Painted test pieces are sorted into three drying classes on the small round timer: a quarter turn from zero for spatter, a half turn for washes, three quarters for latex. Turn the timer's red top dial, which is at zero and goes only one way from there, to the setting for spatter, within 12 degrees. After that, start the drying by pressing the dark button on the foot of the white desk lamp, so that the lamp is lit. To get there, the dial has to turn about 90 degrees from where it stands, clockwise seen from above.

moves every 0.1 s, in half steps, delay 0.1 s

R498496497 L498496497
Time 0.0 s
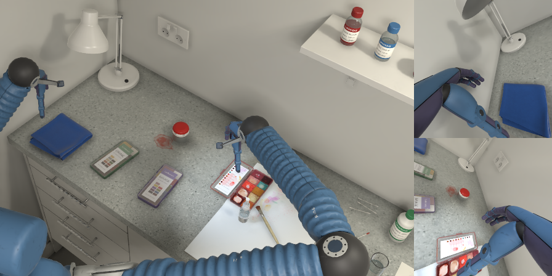C548 R543805514500600500482500598116t515473639i523611642m506611642r489611637e583723376 L382799554500600500518500402116t515527639i523389642m506389642r489388637e315831475

R490496506t500503501i500496500m500496500r500496500
R478496522500502500500t500506502i500493500m500493500r500493500
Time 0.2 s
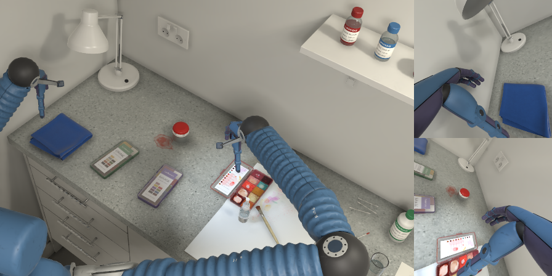C548 R543805514500600500482500598116t515473639i523611642m506611642r489611637e583723376 L382799554500600500518500402116t515527639i523389642m506389642r489388637e315831475

R463500540500504500500t500509502i500490500m500490500r500490500
R451502555500504500500t500510501i500490500m500489500r500490500
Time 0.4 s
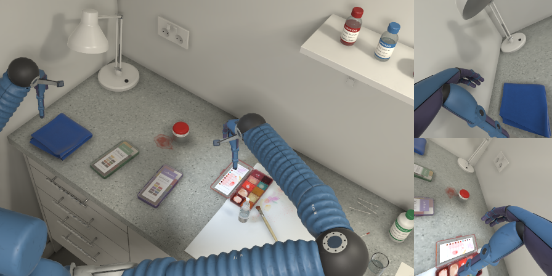C548 R540805517500600500483500599113t515477640i523605642m506606642r489606637e584724379 L382799554500600500518500402116t515527639i523389642m506389642r489388637e315831475

R445502561502506499500t500509503i500489500m500489500r500489500e506526588
R443504562502506499500t500505501i500495500m500495500r500495500e510544591
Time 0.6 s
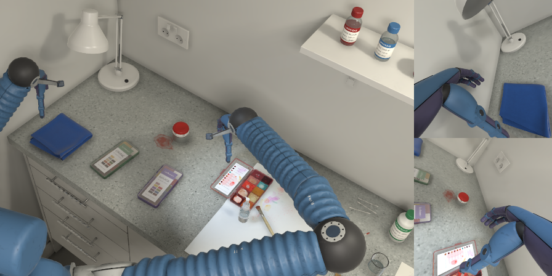C548 R535806523500600499485501599099t515484641i523598642m506599642r490599637e584726387 L382799554500600500518500402116t515527639i523389642m506389642r489388637e315831475

R444506559502506499500t500504502i500495500m500495500r500495500e512556590
R449508556501506502500t500504501i500499500m500499500e506550584
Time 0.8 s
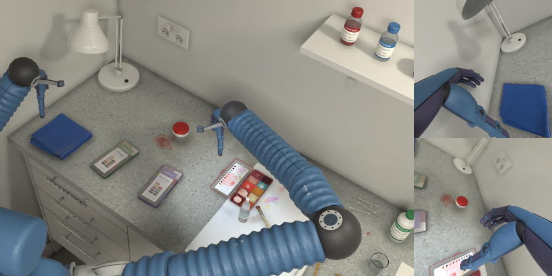C548 R529807530500600499487501599092t515488643i523594642m506595642r490595637e585729396 L382799554500600500518500402116t515527639i523389642m506389642r489388637e315831475

R455506551503506501500t500508503i500496500m500498500
R456508548503506501500t499500500i500499500m500499500
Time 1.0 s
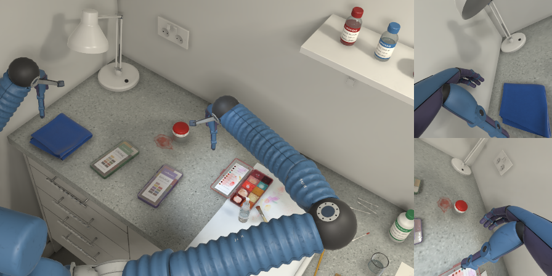C548 R524808536500600499489501599088t515490644i523593642m506593642r490593637e585734404 L382799554500600500518500402116t515527639i523389642m506389642r489388637e315831475

R454508549503506501500t500503500i500498500e468470573
R452512550500506500500t500510502i500493500m500496500e445432577
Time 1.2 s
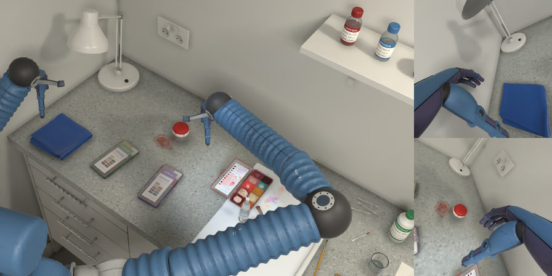C548 R520810541500600499492501600086t515491644i523591642m506592642r490593637e584733411 L382799554500600500518500402116t515527639i523389642m506389642r489388637e315831475

R449514552502506499500t500501497i500501500m500499500e434426583
R443522562503506501500e433446593
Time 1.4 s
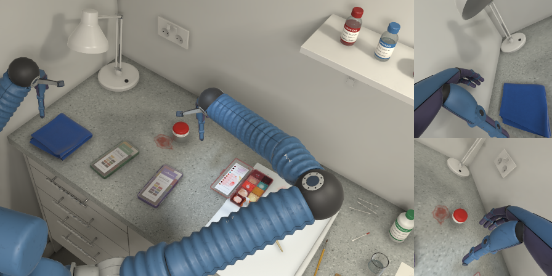C548 R515811547500600499494501600077t515497646i523588642m506590642r490593637e578726419 L382799554500600500518500402116t515527639i523389642m506389642r489388637e315831475

R440530569503508501500m500502500 L499496498
R444540564
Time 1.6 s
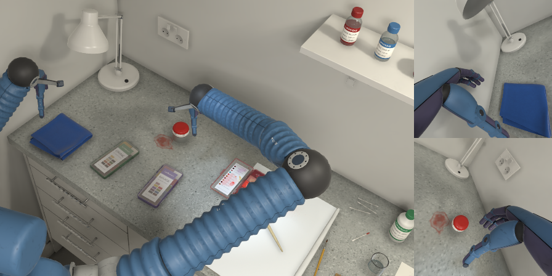C548 R509814554500600499496501600085t515492642i523591642m506591642r490593637e571719428 L382799554500600500518500402116t515527639i523389642m506389642r489388637e315831475

R451542555503504501500
R464540539501504502500
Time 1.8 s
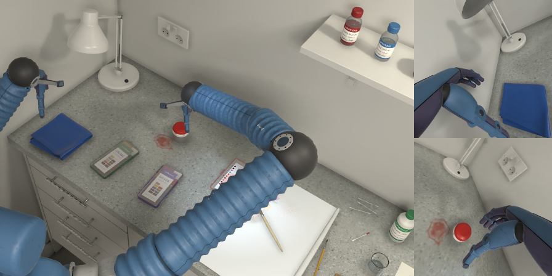C548 R503819561501600499498501600086t515491641i523592642m506592642r490593637e564717438 L382800554500600500518500402116t515527639i523389642m506389642r489388637e315831475

R478534522
R489522509
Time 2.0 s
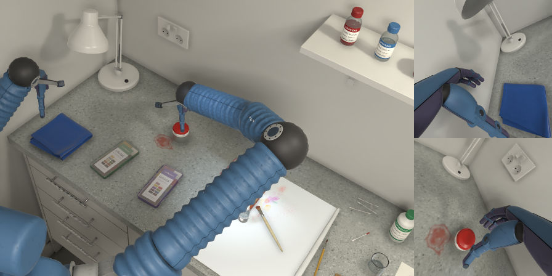C548 R500824565500600499500501600086t515491641i523592642m506592642r490593637e560716445 L382800554500600500518500402116t515527639i523389642m506389642r489388637e315831476

R496510500
hold
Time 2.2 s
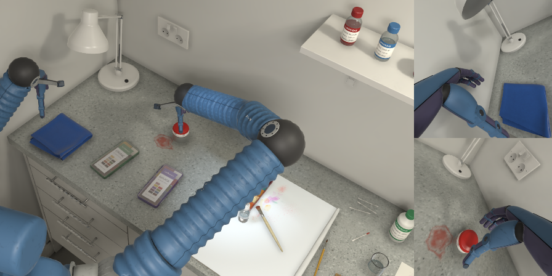C548 R499826566500600499500501600086t515491641i523592642m506592642r490593637e558717448 L382799554500600500518500402116t515527639i523389642m506389642r489388637e315831476

hold
R499496498
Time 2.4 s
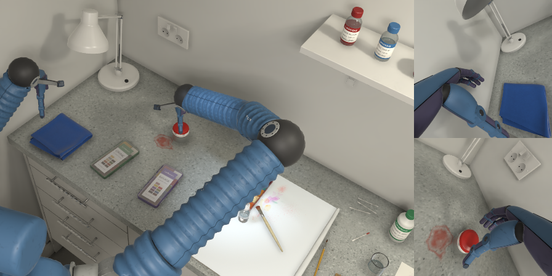C548 R499827566500600500500500600086t515491641i523592642m506592642r490593637e558717448 L382799554500600500518500402116t515527639i523389642m506389642r489388637e315831475

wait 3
R498494497 L498496497
R497492495
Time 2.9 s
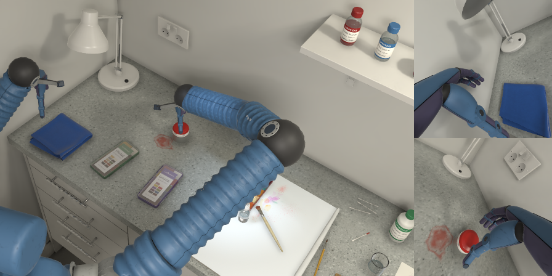C548 R499827566500600500500500600086t515491641i523592642m506592642r490593637e558717448 L382799554500600500518500402116t515527639i523389642m506389642r489388637e315831475

R497490495
hold
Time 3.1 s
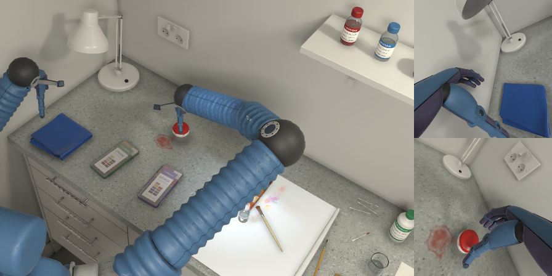C548 R499826566500600500500500600086t515491641i523592642m506592642r490593637e558717448 L382799554500600500518500402116t515527639i523389642m506389642r489388637e315831475

hold
hold
R501508497
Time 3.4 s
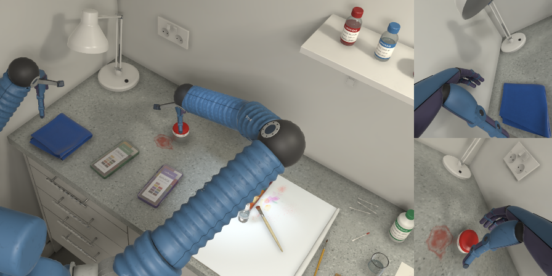C548 R499826565500600500500500600086t515491641i523592642m506592642r490593637e558717448 L382799554500600500518500402116t515527639i523389642m506389642r489388637e315831475

R502520499t500502500i500498500m500498500r500498500
R502530499i500499500m500499500r500496500
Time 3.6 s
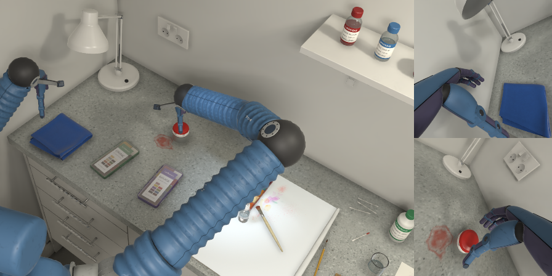C548 R499827566500600500500500600086t515491641i523592642m506592642r490593637e558717448 L382799554500600500518500402116t515527639i523389642m506389642r489388637e315831475

R500534500502500499500t500509503i500495500m500497500
R499534498t500502500i500499500m500499500r500499500
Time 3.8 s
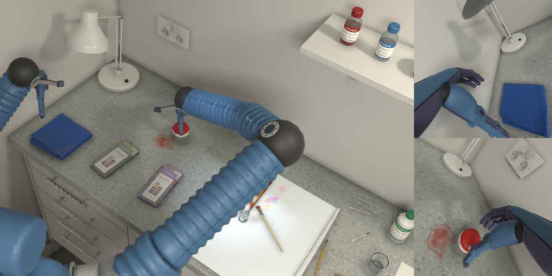C548 R499830566500600500500500600083t515493641i523591642m506591642r490591637e558719449 L382799554500600500518500402116t515527639i523389642m506389642r489388637e315831475

R498528497t500502500i500496500m500496500r500497500
R498520497t500504501i500495500
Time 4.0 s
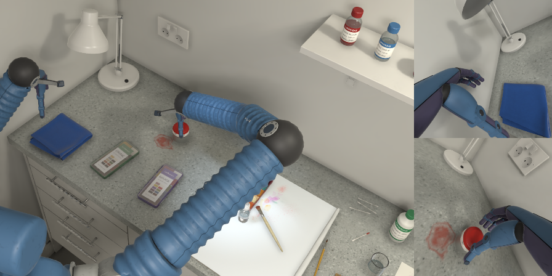C548 R499834566500600500500500600077t515497643i523589642m506590642r490589637e558721451 L382799554500600500518500402116t515527639i523389642m506389642r489388637e315831475

R498510497t500513503i500491499m500494499
R498502497t500499500i500499500m500499500
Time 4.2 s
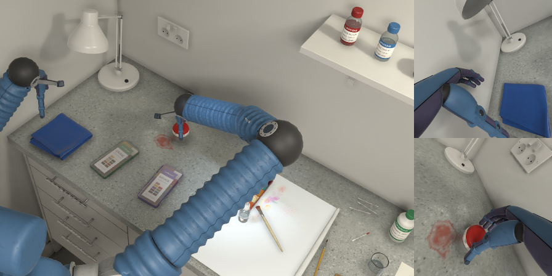C548 R499837566500600500500500600075t515497642i523587642m506587642r490587637e558722452 L382799554500600500518500402116t515527639i523389642m506389642r489388637e315831475

hold
Rt501493498i500504501
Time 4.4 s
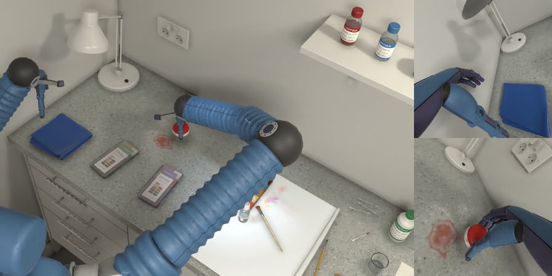C548 R499838566500600500500500600066t515503644i523583642m506585642r490587637e558722452 L382799554500600500518500402116t515527639i523389642m506389642r489388637e315831475

Rt500498499i500499500m500496500r500497500
Rt500499500i500499500m500492500r500493500
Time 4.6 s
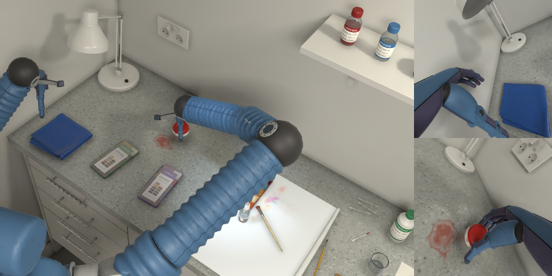C548 R499838566500600500500500600074t515497642i523586642m506586642r490587637e558722452 L382799554500600500518500402116t515527639i523389642m506389642r489388637e315831475

Rt500501500i500499500m500498500r500494500
Rt500516503i499491499m500498499r500496500
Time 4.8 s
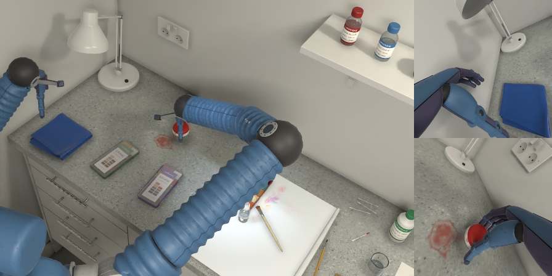C548 R499838566500600500500500600072t515497642i523585642m506582642r490584637e558722452 L382799554500600500518500402116t515527639i523389642m506389642r489388637e315831475

Rt501532504i499483497m500494498r500498500
Rt501543502i499477495m500489497r500498500
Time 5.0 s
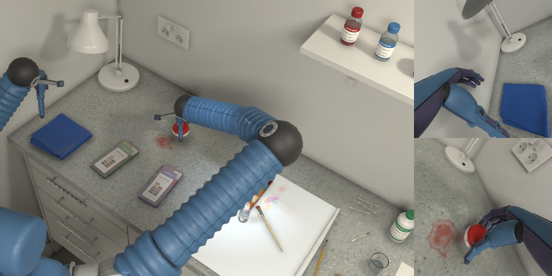C548 R499838566500600500500500600068t515499643i523583642m506582642r490580637e558722452 L382799554500600500518500402116t515527639i523389642m506389642r489388637e315831475

Ri499477495m500488497
Rt503539500i498473494m500485497r500496500
